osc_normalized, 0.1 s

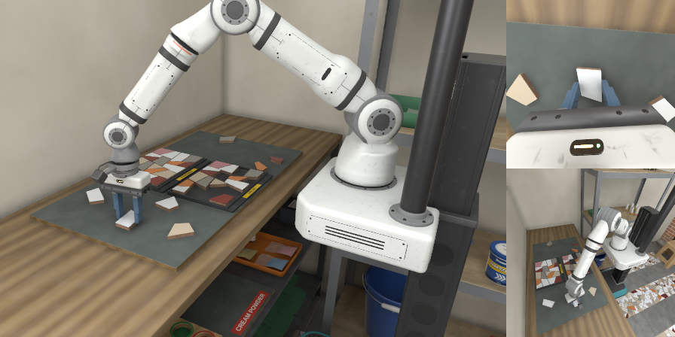R 559 310 32, 0 0 -100, 99 17 0, 41. Base. Camera -115 985 573, 41 -82 -40, -89 -46 4

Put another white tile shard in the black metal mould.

[-0.013, -0.049, 0.054, 0.000, 0.000, 0.000, 0.40, 0.000, 0.000, 0.000]
